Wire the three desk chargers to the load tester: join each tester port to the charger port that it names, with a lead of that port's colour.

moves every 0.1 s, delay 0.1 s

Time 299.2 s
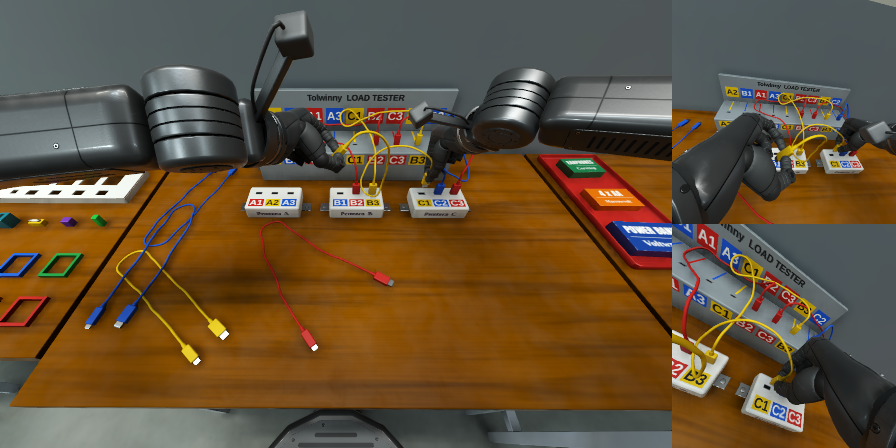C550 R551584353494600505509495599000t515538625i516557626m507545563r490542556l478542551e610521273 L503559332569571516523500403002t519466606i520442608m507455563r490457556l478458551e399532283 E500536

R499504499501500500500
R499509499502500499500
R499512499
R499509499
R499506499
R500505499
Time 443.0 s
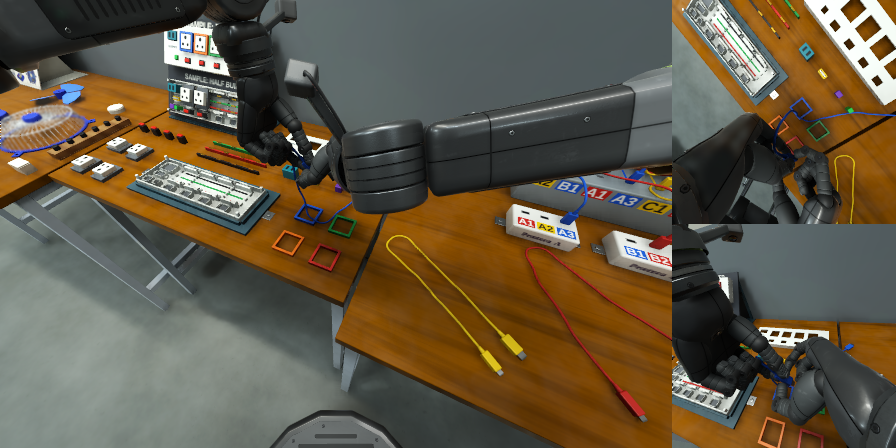C550 R490567334436571530543499590010t517528606i519563608m507545563r489542557l478541551e586519287 L489562334564568465563427475000t515464624i516445625m506456567r491460559l479460553e419514287 E500536

Ri499504500m500500506r500499504l500499504
Ri499501500m500500506l501499502 Lm500499498r499499499l500499499
R505496497m500500505r500500502l501500502
R510493494l501500502
R517493491m500500502r500500502 Lm500500499r500498499l500499499
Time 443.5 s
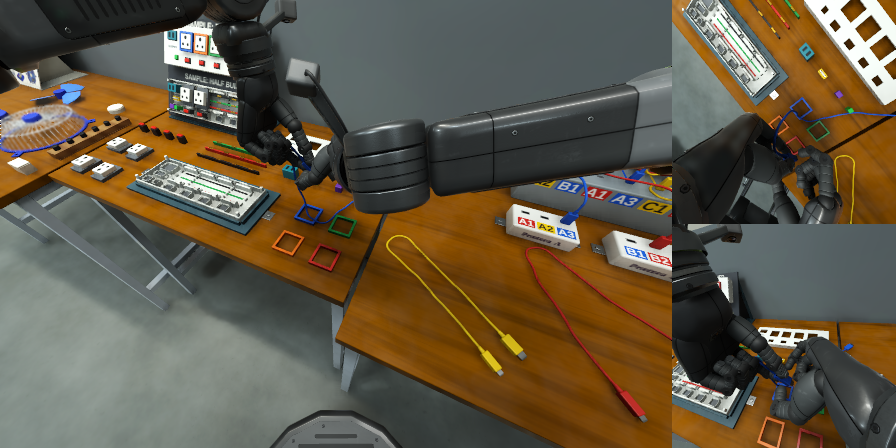C550 R491566333437571530543499590015t517526606i517568608m507544573r490541562l479539556e587519287 L489562334564568465563427475000t515464624i516445625m506455564r490459557l478459552e419514287 E500536

R519496490r500500502l500500502
R518500491500501500500r500500502
R514503493r500500502l500500502
R509503495
Rr500499501
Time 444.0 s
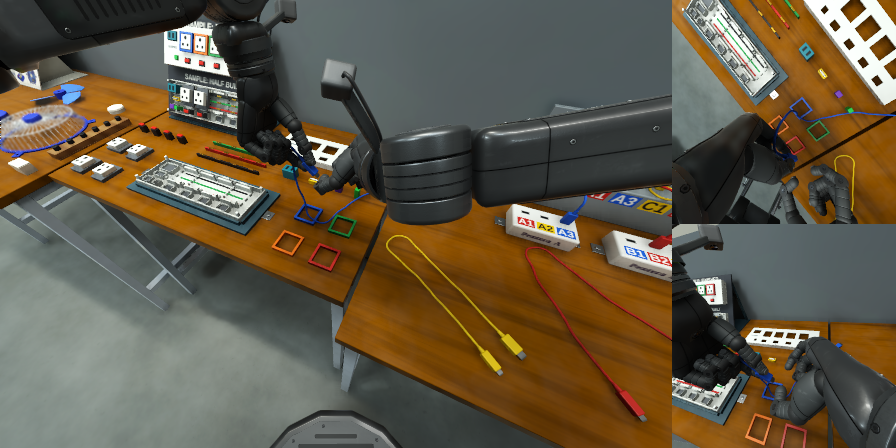C550 R499566330437571531543500590015t517526606i517568608m507544574r490541565l478539559e594519283 L489562334564568465563427475000t515464624i516445625m506455563r490457556l478458551e419514287 E500536

hold
R500499499
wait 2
B498503500
B493513500
B485527500
B479540500
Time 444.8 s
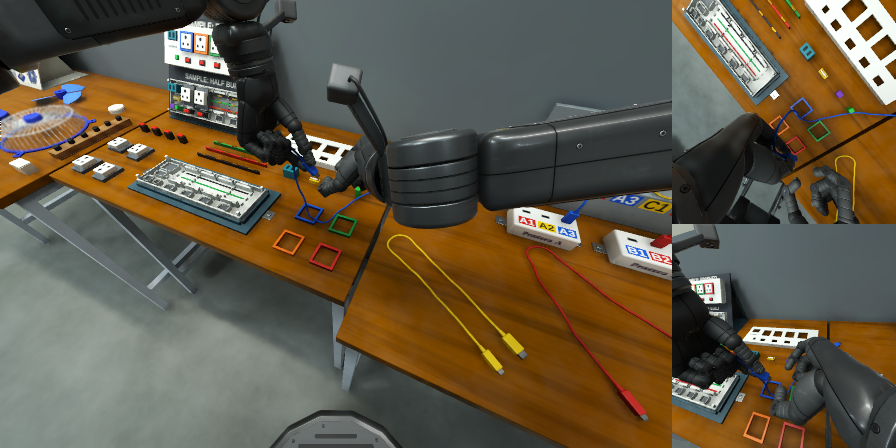C550 R499566329436571531543500590015t517526606i517568608m507544574r490540566l478539559e594520282 L489562334564568465564427475000t515464624i516445625m506455563r490457556l478458551e418514286 E500536

B475546500
B476544500
B481534499
B490520499
L506501502500500501500
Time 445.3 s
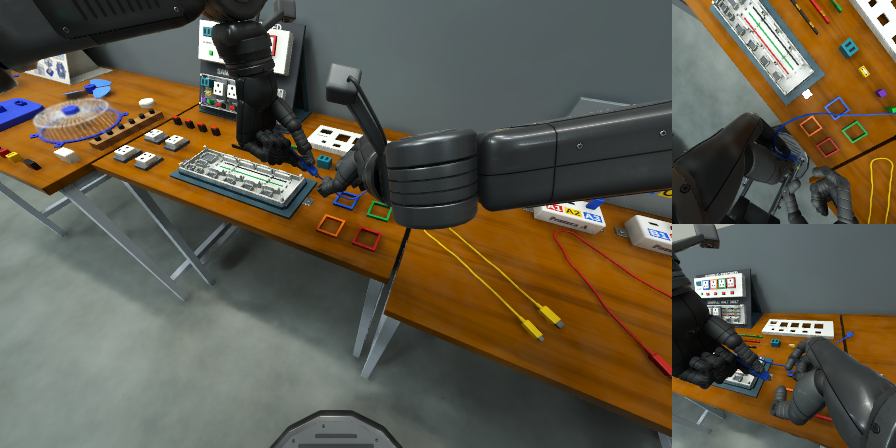C549 R500566330437571531543499590015t517526606i517568608m507544574r490540566l478539559e597520284 L489562334565568465563427474000t515464624i516445625m506455563r490457556l478458551e421515288 E500536

hold
hold
hold
hold
hold
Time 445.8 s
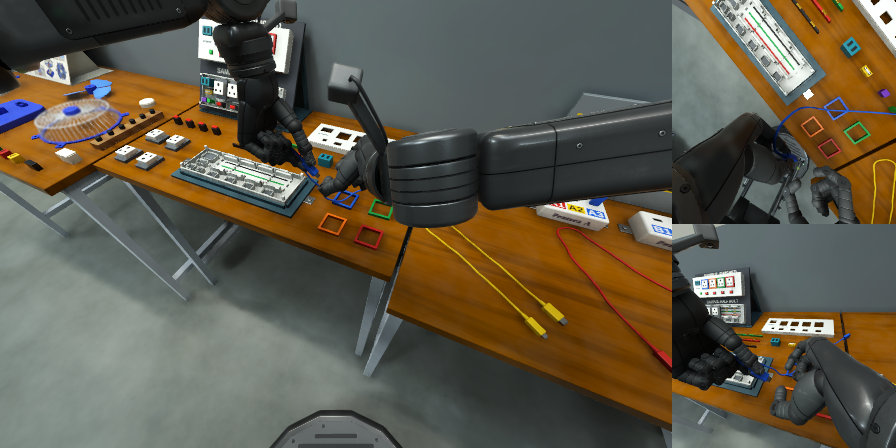C550 R499566329437571531543500590015t517526606i517568608m507544574r490540566l478539559e595520282 L489562334564568465564427475000t515464624i516445625m506455563r490457556l478458551e419514286 E500536

hold
hold
hold
hold
hold
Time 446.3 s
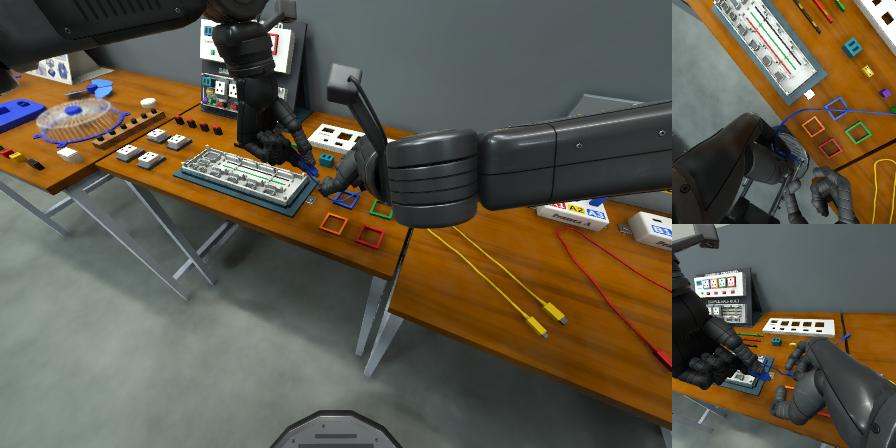C550 R499566329437571531543500590015t517526606i517568608m507544574r490540566l478539559e596520283 L489562334564568465563427474000t515464624i516445625m506455563r490457556l478458551e419514287 E500536

R511503508500497497500
R523507518500493493500
R537512528500489489500
R543514533500487487500e528508483
R547515537500486486500
R547515538500485485500
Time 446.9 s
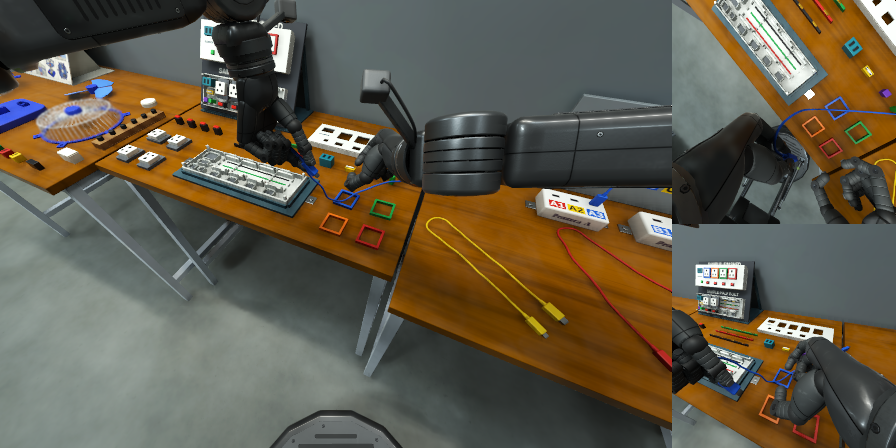C550 R511571338443579523532495595015t517526606i517568608m507544574r490540566l478539559e605523278 L489562334564568465563427474000t515464624i516445625m506455563r490457556l478458551e419514287 E500536

R548516538500485484500
R548517538500485484500e506504496
R547516537500485485500
R546515537500485485500
R545516535501485485500
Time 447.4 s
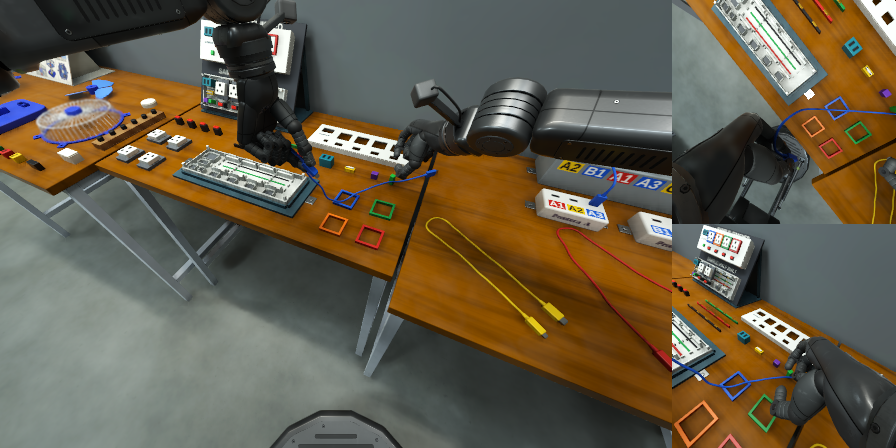C550 R535580356459591510506492599015t517526606i517568608m507544574r490540566l478539559e611526274 L489562334564568465563427474000t515464624i516445625m506455563r490457556l478458551e419514287 E500536

R542517533501486485500
R540517531501487486500
R537516530500488487500
R535517528500488488500
R533517527500488488500
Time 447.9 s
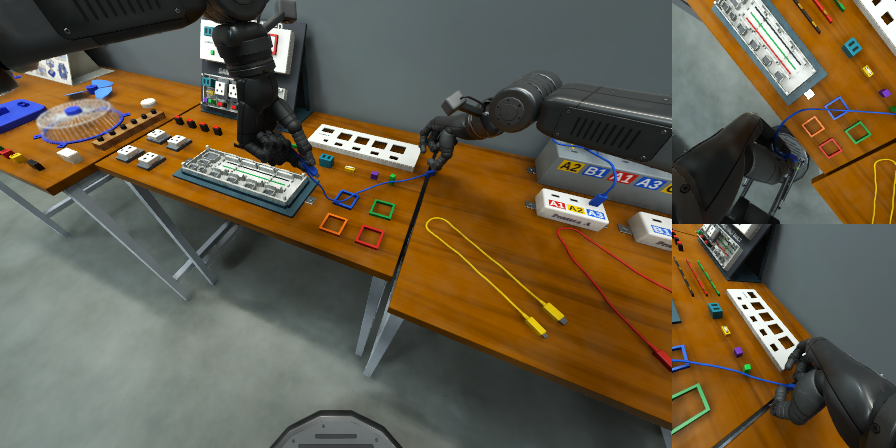C550 R556588372479598503482494598015t517526606i517568608m507544574r490540566l478539559e609534279 L489562334564568465563427474000t515464624i516445625m506455563r490457556l478458551e419514287 E500536

R532517525501489489500
R531516524501490489500
R527514520501492491500
R520510516500493493500
R511505509500496495500
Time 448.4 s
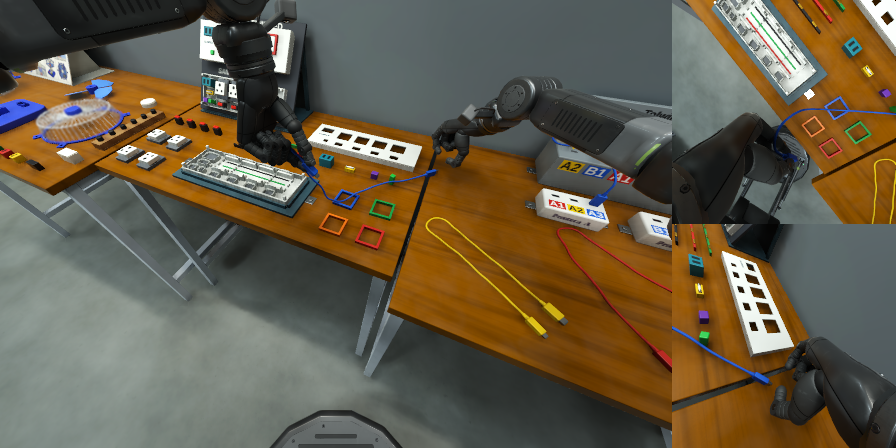C550 R572597385496600500465498594015t517526606i517568608m507544574r490540566l478539559e601543286 L489562334564568465563427474000t515464624i516445625m506455563r490457556l478458551e419514286 E500536

R505501503
hold
hold
hold
hold
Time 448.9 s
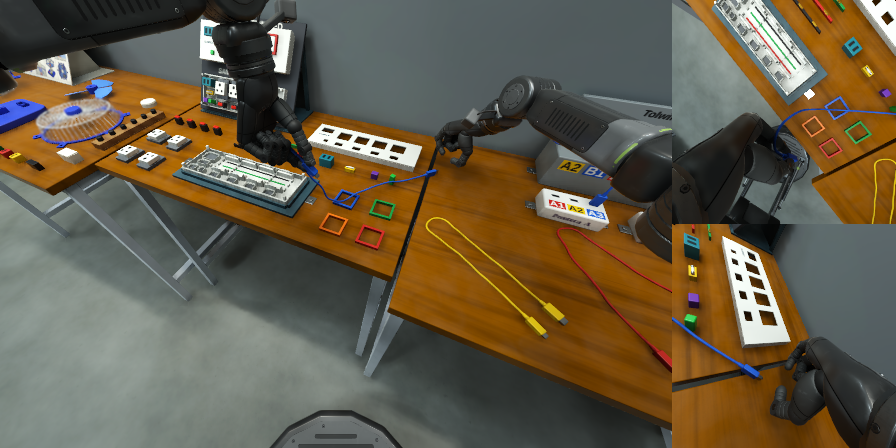C550 R575599387500600500462500592015t517526606i517568608m507544574r490540566l478539559e598546288 L489562334564568465563427474000t515464624i516445625m506455563r490457556l478458551e419514286 E500536

R499499499
Rt500503500i500498500 L501498499
R496499497i500498499l501500500e498497501 L508490498
R494498495t500502500i500498500 L517481497
R491498494t500502499i500497499 L525472496
R491498493501501500500t500505498i501494498m500500497r500501498l500500498 L529469496
R490499493500502500500t500499500i500499500m499500500r501500500l500499500 L531468496
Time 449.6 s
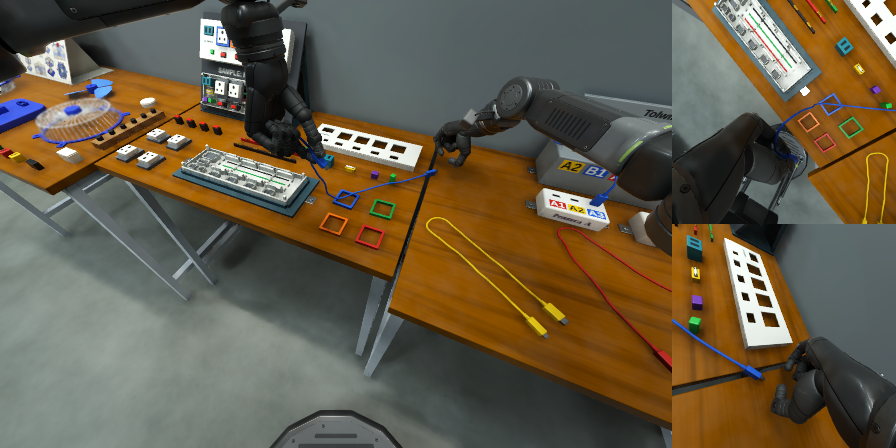C550 R574599386500600500462500592011t517529606i517566607m507544574r490540566l479539559e599544288 L494556333564568465564427474000t515464624i516445625m506455563r490457556l478458551e424512287 E500536

R490499493t500498501i500502501r500500501l500500501 L530468496
R490499493500501500500m500500502 L530468495
R490499494 L529469495e538489498
R492498494500501500500 L525473496
R494498496500501500500 L520477497
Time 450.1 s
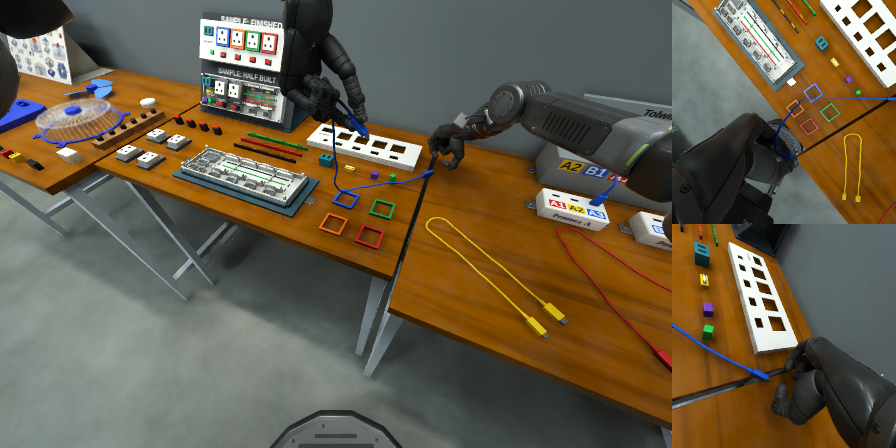C550 R569599383500600500463500593011t517528606i518565608m506544574r490540566l479539560e601542286 L509542332564568465564427474000t515464624i516445625m506455563r490457556l478458551e439507287 E500536

R496498497 L511486498
L505493498
hold
hold
hold
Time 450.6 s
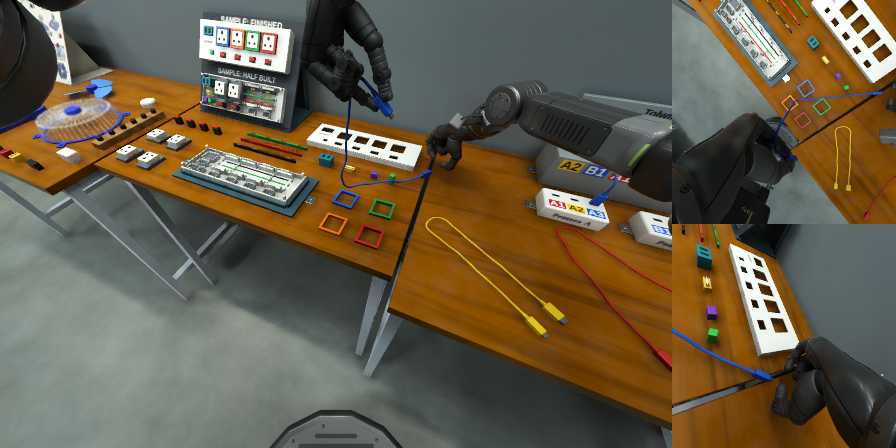C550 R568599383500600500464500593011t517528606i518566608m506544574r490540566l479539560e601541286 L515535331564568465564427474000t515464624i516445625m506455563r490457556l478458551e447505286 E500536

hold
hold
R498498498 L498500499
L497500499
hold
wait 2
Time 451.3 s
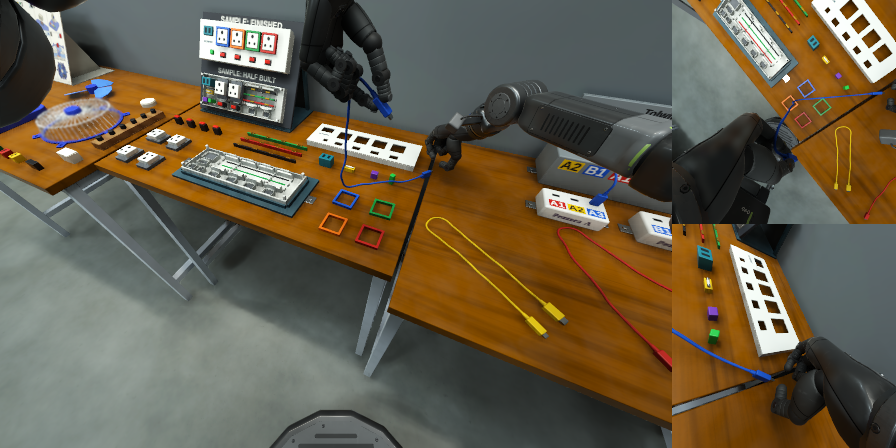C550 R567599382500600500464500593011t517528606i518566608m506544574r490540566l479539560e601541286 L514536331564568465563427474000t515464624i516445625m506455563r490457556l478458551e447505286 E500536

R496503498500497500500
R494508497500494500500
R491513496500491500500
R491513496500490500500
R492513496500492500500
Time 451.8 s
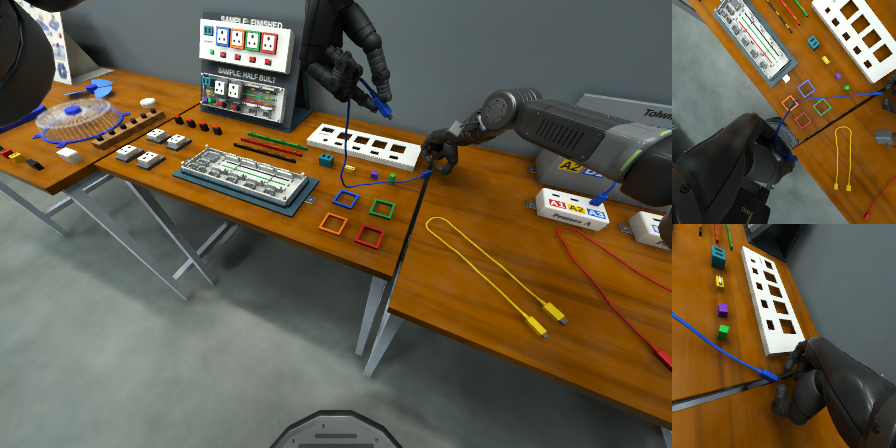C550 R565602382500600500457500590011t517528606i518566608m506544574r490540566l479539560e601543286 L514536331564568465563427474000t515464624i516445625m506455563r490457556l478458551e447505286 E500536

R495513497501495500500
R497512498
R499510498500499500500
R499505499
hold
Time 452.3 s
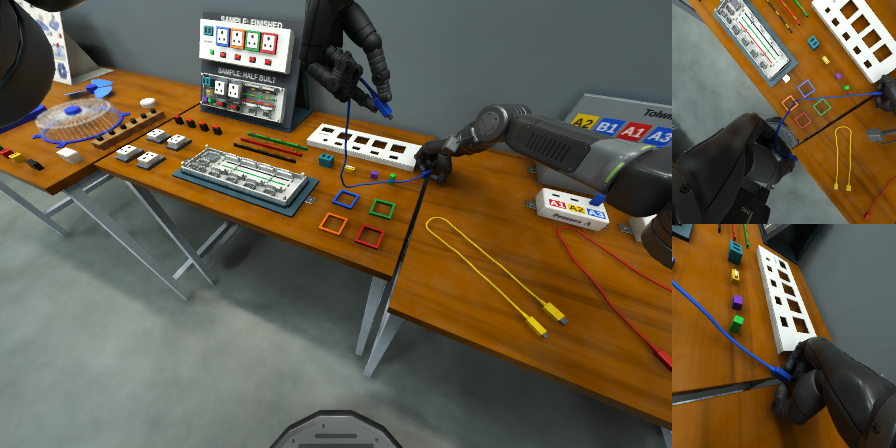C550 R564609381500600500451500587011t517528606i518565607m506544574r490540566l479539560e600548287 L514536331564568465563427474000t515464624i516445625m506455563r490457556l478458551e447505286 E500536

hold
Rt500503500i500498501
Rt500505500i500496501
hold
Rt500503500i500495500
Rt500502500i500495500
